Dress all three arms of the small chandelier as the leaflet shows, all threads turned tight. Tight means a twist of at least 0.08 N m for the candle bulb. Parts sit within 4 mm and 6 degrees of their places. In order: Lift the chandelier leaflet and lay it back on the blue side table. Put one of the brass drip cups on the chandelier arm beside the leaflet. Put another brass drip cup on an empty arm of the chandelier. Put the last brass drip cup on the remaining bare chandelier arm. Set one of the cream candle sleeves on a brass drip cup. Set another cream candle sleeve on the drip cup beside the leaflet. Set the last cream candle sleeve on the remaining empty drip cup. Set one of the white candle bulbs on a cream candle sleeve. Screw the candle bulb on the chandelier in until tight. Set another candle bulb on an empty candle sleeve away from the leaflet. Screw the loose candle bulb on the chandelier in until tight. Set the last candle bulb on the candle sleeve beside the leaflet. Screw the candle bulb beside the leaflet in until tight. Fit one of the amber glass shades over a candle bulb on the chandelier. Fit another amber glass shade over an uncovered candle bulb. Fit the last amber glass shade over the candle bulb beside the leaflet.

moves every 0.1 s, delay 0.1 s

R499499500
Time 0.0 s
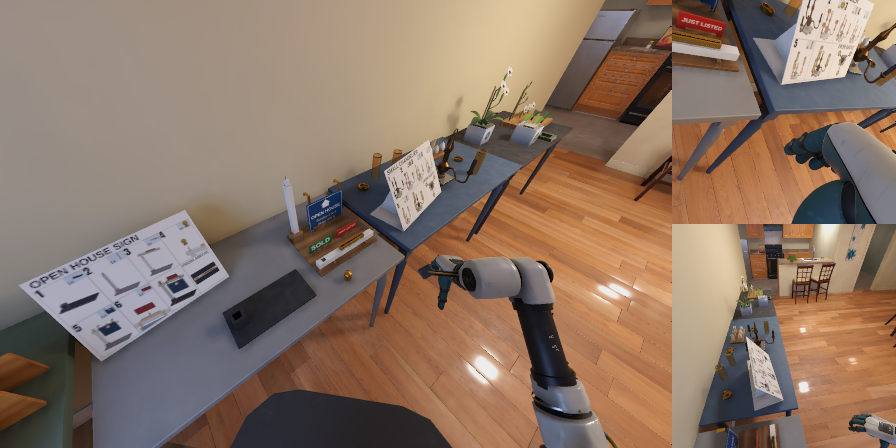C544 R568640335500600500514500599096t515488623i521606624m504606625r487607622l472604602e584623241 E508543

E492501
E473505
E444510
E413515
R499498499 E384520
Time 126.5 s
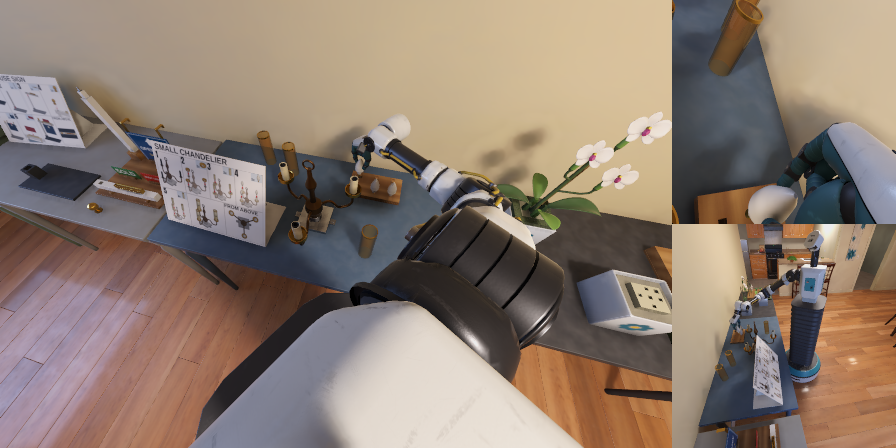C558 R522651412500600500441500581016t514525624i515566625m506545562r490543556l478542551e569595319 E456557

R500481499e497482500
R500486499e495486499
hold
hold
hold
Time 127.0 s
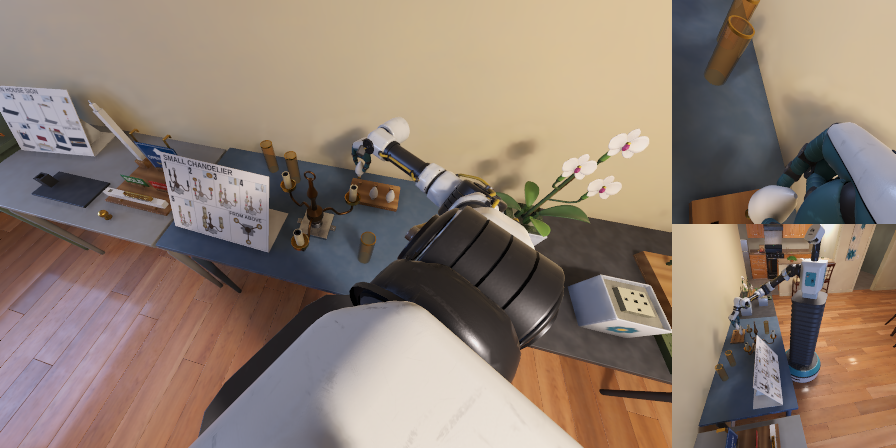C558 R522653412500600500441500581016t514525624i515566625m506545562r490543556l478542551e567597319 E456557

R499497499
hold
R498495498
R494489495500498500500
R489480491500496500500
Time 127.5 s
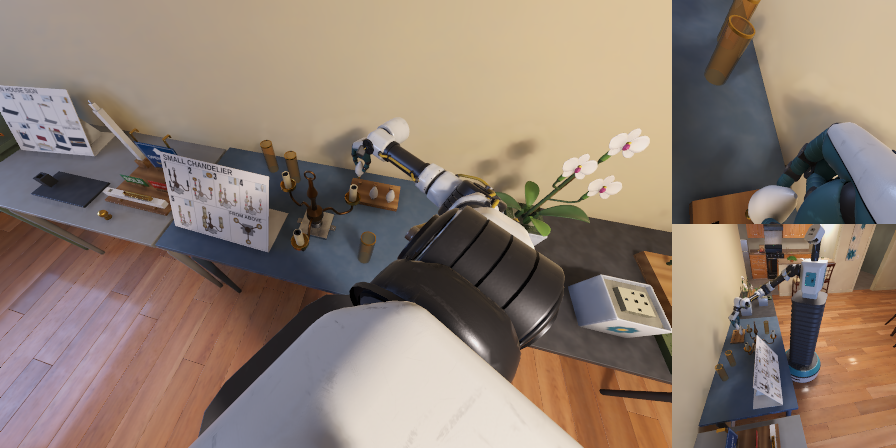C558 R521653412500600500441500581016t514525624i515566625m506545562r490543556l478542551e568596319 E456557

R483470487500494500500
R478462483500493500500
R475457481500492500500
R474455479499491500500
R473456479499490500500
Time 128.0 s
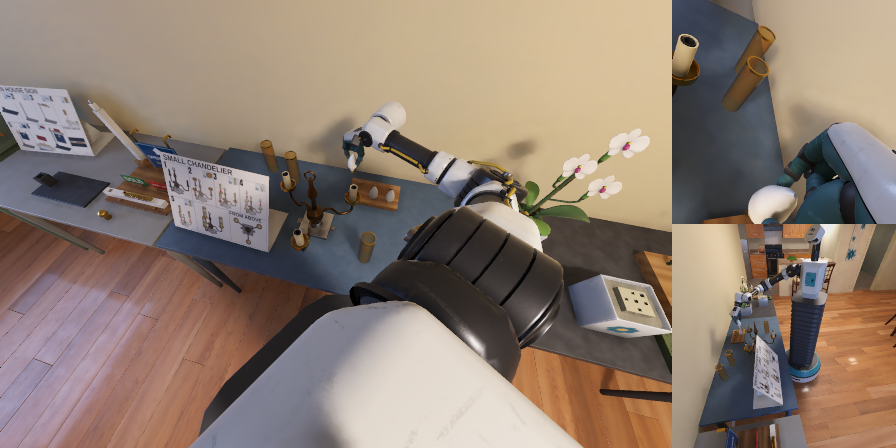C558 R510635404500600501431500573016t514525624i515566625m506545562r490543556l478542551e575585322 E456557

R473457478500490500500
R473459477500490500500
R472460475499489500500
R470461472499488501500
R470464470500488501500
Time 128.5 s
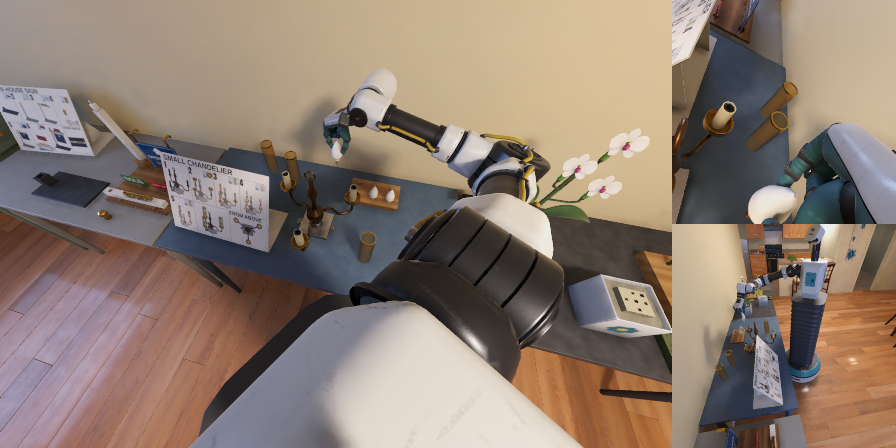C558 R498616394501600500420500560016t514525624i515566625m506545562r490543556l478542551e576577325 E456557

R471467468500488500500
R470471464500487500500
R470480461500486500500
R471490457499485500500
R475504455499485500500
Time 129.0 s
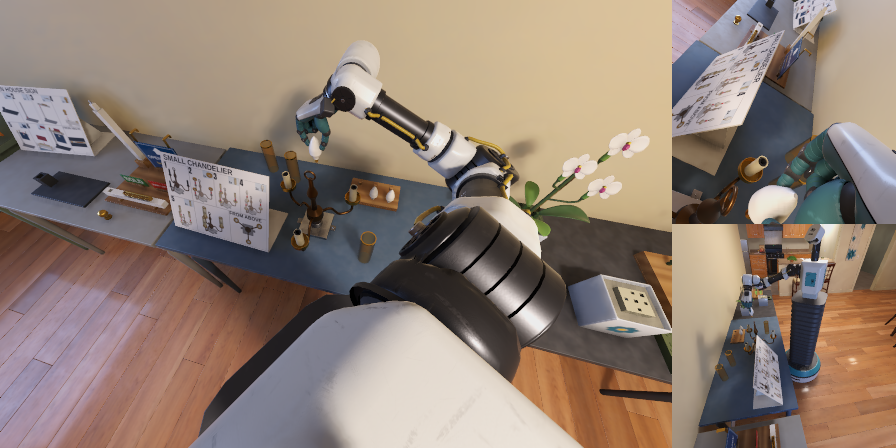C558 R482601376500600501408500540016t514525624i515566625m506545562r490543556l478542551e567585328 E456557

R480515455500486500500
R483523455500486500500
R485527456499487500500
R486531459499488500500
R488535465500490500500
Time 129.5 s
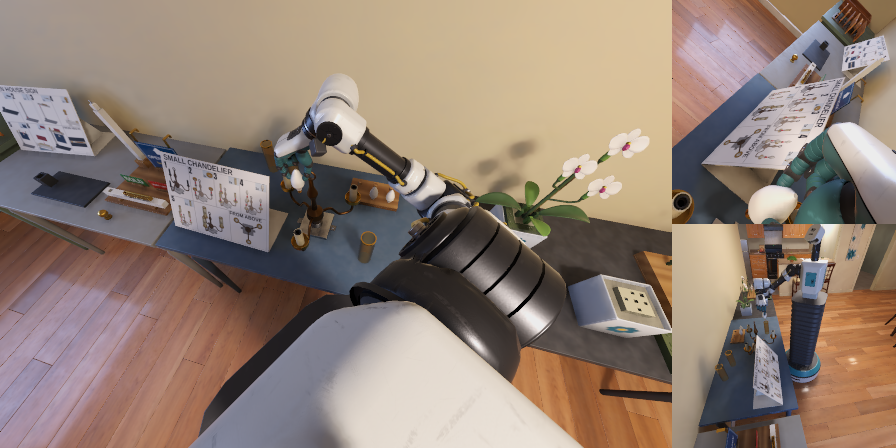C558 R471611351500600500401500512016t514525624i515566625m506545562r490543556l478542551e554608317 E456557

R491539474500493500500
R494539483500495499500
R496533491
R498522496
R499510499
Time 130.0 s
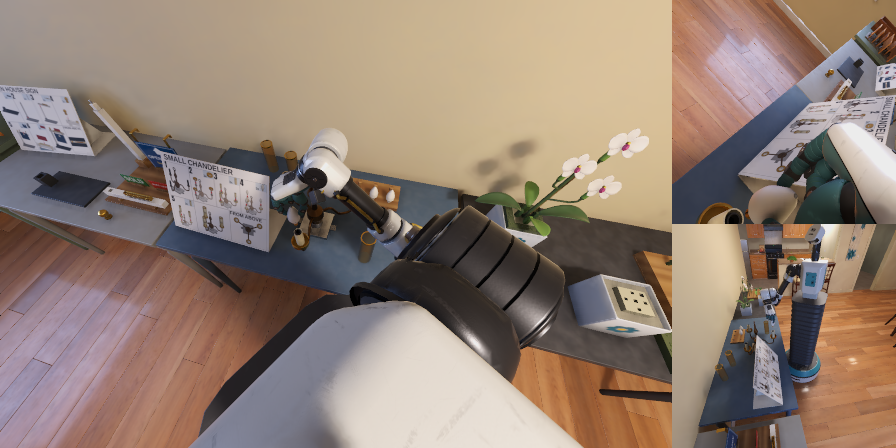C558 R468630341500600500400500502016t514525624i515566625m506545562r490543556l478542551e546622300 E456557

hold
hold
hold
hold
Rt502512497i502490498
hold
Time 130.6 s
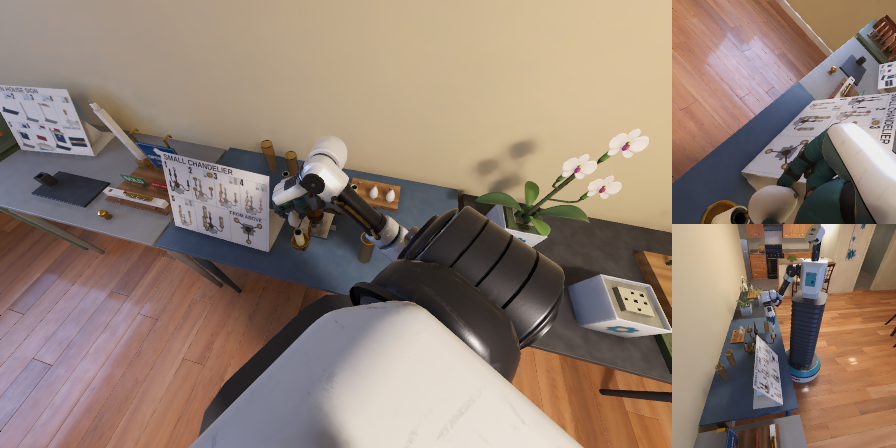C558 R468632341500600500400500502016t514525624i515566625m506545562r490543556l478542551e545622299 E456557

R498499499
hold
hold
hold
R500507500500500501500
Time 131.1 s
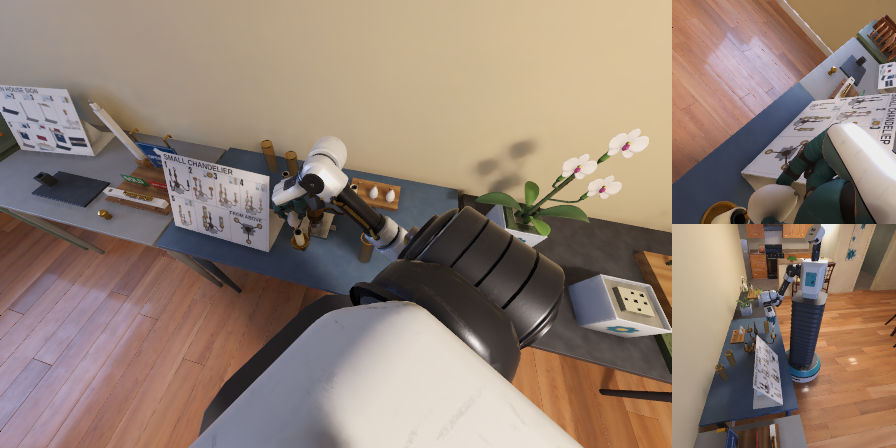C558 R468632341500600500400500502015t515525624i516567625m506545562r490543556l478542551e545623299 E456557

R501515501
R501517500500500501500
R499514500
R499508499
hold
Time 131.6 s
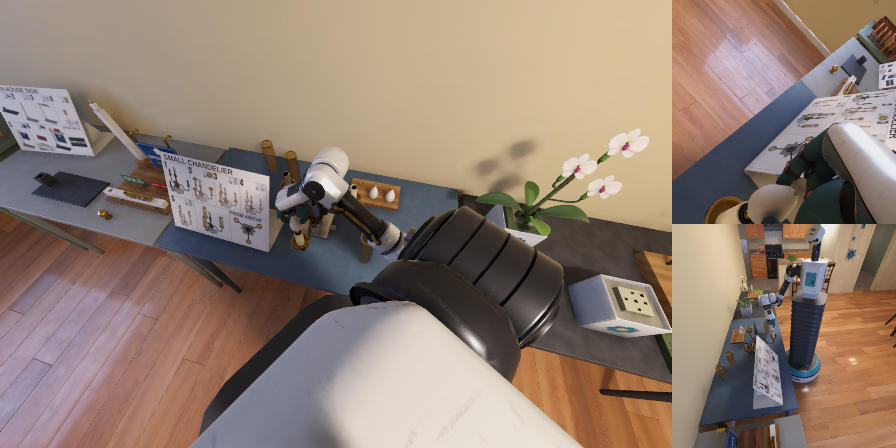C558 R468640341499600500400499502015t515525624i516567625m506545562r490543556l478542551e547624295 E456557

hold
Rm500500501
Rt500500499i500500499m500500502r500499501l500500501
Rt499495500i500505500r500499502l500499502
Rt495496500i504504500m500500502r500499503
Rt489500500i511500500m500500502l501499502
Rt484506500i515495500m500500502r500500502l501500502
